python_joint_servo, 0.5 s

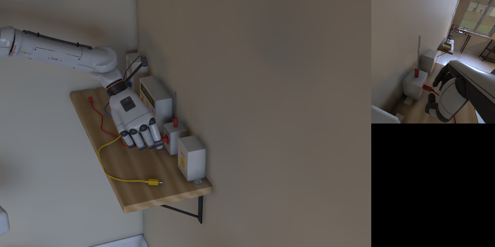R joints 15 10 104 -68 69 106, 594 -301 30, 34 -15 -93, -33 -94 4, 11, tips 24 43 155, 25 90 156, 9 62 100, -14 57 93, -30 56 84. Torso joints 308. Base. Camera -364 -1525 1050, 56 64 -52, 76 -65 1
arm.servo_j([0.268, 0.166, 1.821, -1.191, 1.198, 1.856])
arm.gripper.move(0.011)
arm.move_thumb(0.024, 0.043, 0.155)
arm.move_index(0.025, 0.090, 0.156)
arm.move_middle(0.009, 0.062, 0.100)
arm.move_ring(-0.014, 0.057, 0.093)
arm.move_little(-0.030, 0.056, 0.084)
torso.move(0.308)
base.move(0.000, 0.000, 0.000)

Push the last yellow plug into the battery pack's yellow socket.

arm.servo_j([0.269, 0.161, 1.827, -1.191, 1.197, 1.856])
arm.move_index(0.025, 0.089, 0.156)
arm.move_middle(0.009, 0.062, 0.106)
arm.move_ring(-0.014, 0.057, 0.094)
arm.move_little(-0.030, 0.056, 0.085)
